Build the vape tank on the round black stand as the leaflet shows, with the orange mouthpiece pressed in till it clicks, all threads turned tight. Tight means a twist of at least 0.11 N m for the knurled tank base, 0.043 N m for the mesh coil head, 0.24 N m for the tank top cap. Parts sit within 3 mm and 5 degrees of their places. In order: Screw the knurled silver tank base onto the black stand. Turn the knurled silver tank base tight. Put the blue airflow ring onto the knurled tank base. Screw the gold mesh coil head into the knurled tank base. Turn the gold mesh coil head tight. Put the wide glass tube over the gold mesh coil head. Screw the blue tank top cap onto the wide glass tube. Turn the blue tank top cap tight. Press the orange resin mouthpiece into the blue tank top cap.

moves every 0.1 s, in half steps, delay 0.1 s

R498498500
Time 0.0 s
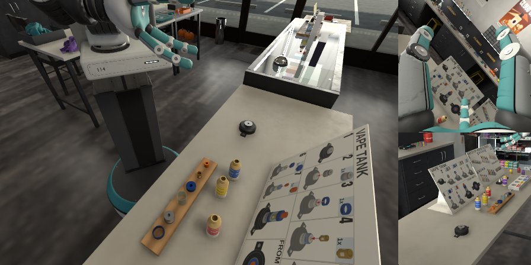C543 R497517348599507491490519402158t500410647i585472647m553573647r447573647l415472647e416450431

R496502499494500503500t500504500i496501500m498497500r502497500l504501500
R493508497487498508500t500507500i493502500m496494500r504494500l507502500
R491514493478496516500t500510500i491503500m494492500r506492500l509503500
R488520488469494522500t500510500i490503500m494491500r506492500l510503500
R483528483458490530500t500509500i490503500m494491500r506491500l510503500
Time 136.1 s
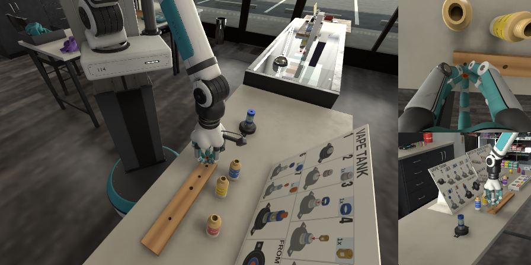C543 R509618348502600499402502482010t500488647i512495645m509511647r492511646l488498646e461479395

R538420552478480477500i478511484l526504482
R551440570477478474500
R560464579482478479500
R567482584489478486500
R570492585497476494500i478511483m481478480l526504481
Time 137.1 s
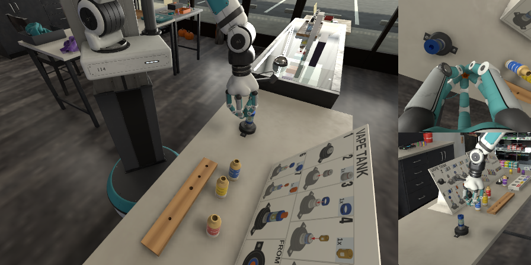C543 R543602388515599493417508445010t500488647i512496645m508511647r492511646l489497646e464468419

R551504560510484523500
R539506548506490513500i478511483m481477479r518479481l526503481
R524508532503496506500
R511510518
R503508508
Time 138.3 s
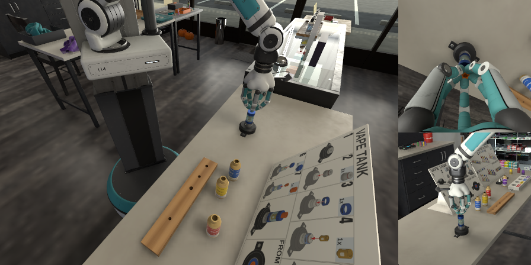C543 R554606402500600500422500437010t500488647i513496646m508512647r492511646l489497646e477479423

R498506500
R498508502
R498510502
R496512501i478511483r519480482
R496514501
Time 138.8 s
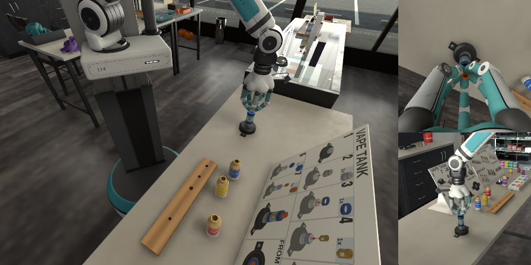C543 R555607402500600500422500437010t500488647i512496645m508512647r492511646l489497646e478479423

R496516501
hold
R498510500
R496506501
R496500501
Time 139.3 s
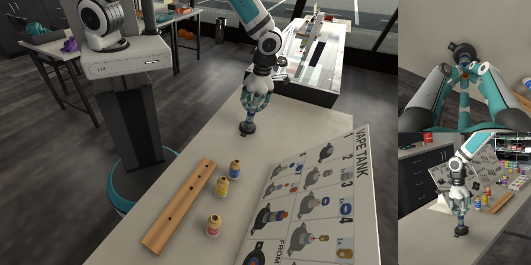C543 R555608402500600500422500437010t500488647i512496645m508512647r492511646l489497646e479480423

R496498501
R496496501
Rm481476478r520480481
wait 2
R498496500
Rt500514492i483508488m485481485r515484487l520503487
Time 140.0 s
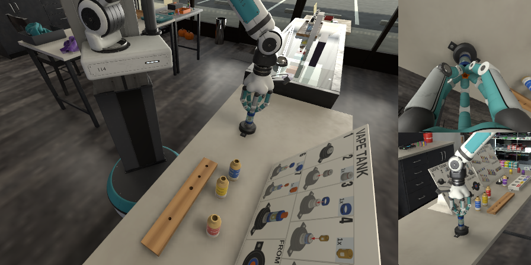C543 R554608402500600500422500437011t500488647i512496645m508512647r492512647l489497646e478480423

Rt500505497i494503496m495493495r505494496l507501496
R498498500500502500500t500499500i501500500m500501500r499500500l499500500
hold
R496500503500502500500m500501500r500501500
R496498503500502500500t500500499i501500499l500499499
R496494501500502500500t500497499i503500499m501502499r499502499l498499499
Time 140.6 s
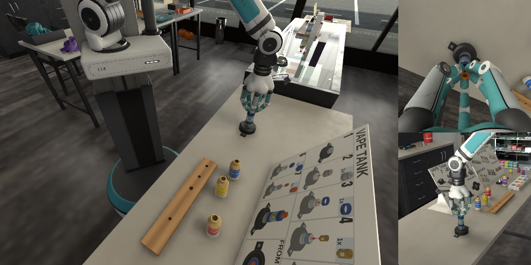C543 R554608402500600500421500438015t500486647i514495646m509513648r491513647l486497647e478480423

R498486500t500492499i507498500m504505499r496505499l493497499
R496474501t500489500i511497501m506507499r494508499l490496500
R494454503499500496500t500489500i512496501m507508500r493509500l489496501
R490438504496500490500t500489500i512496501m506509500r493509500l489496501
R483430505494498479500t500490500i512496500m506509500r493509500l489496500
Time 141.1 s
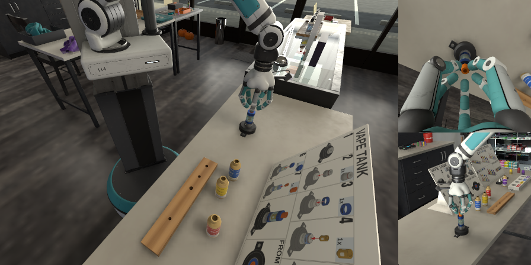C543 R554602402501600500421501439032t500476646i524493646m514519647r486520646l478493646e476477424

R473430507491498471500t500489500i511496500m506509500r493509500l489496500
R467436508491498469500
R467446510491498473500i503499500m503504500
R471454509494498479500r499501500
R473462507495498485500
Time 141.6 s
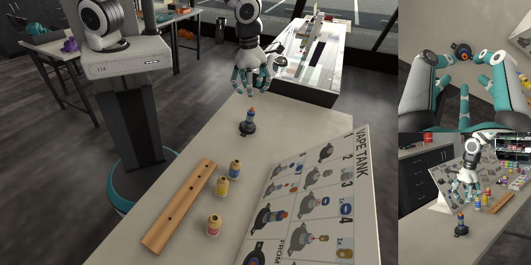C543 R549585403525597493424515437059t500462646i537488646m521530647r478531646l465489646e456461429

R478472504498500490500
R486482502
R492490501500500500500
hold
hold
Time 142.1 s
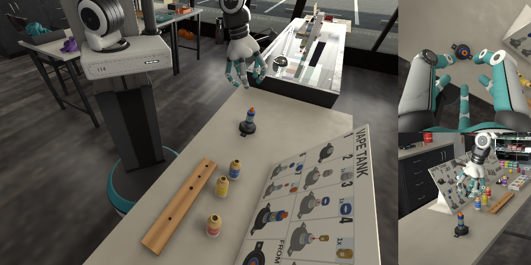C543 R544579404532594491425520436060t500462646i537488646m522531647r477531646l464488647e447456431

hold
hold
hold
hold
hold
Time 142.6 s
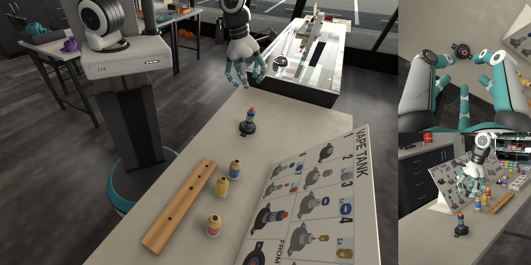C543 R544579404532594491425519436060t500462646i537488646m522531647r477531646l464488647e447456431

hold
hold
hold
hold
hold
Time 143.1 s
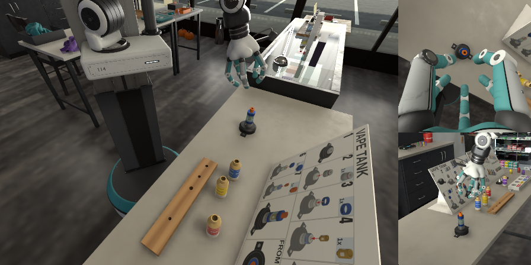C543 R544579404532594491425519436060t500462646i537488646m522531647r477531646l464488647e447456431

done
